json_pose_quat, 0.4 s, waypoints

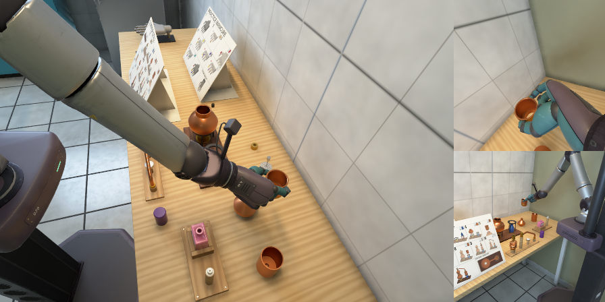R 685 30 231, 64 50 -59, 62 -79 0, 32, tips 15 15 124, 15 79 125, 7 45 62, -10 43 56, -22 42 51. Base. Camera 504 -300 724, 10 65 -75, 99 -7 8
{"arm": {"position": [0.685, 0.030, 0.231], "rotation": [0.147, -0.841, -0.291, -0.431], "gripper": 0.032, "thumb": [0.015, 0.015, 0.124], "index": [0.015, 0.079, 0.125], "middle": [0.007, 0.045, 0.062], "ring": [-0.010, 0.043, 0.056], "little": [-0.022, 0.042, 0.051]}, "base": [0.000, 0.000, 0.000]}

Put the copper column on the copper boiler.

{"arm": {"position": [0.616, 0.128, 0.236], "rotation": [0.155, -0.836, -0.307, -0.428], "gripper": 0.016, "thumb": [0.016, 0.033, 0.122], "index": [0.017, 0.060, 0.122], "little": [-0.022, 0.042, 0.050]}}
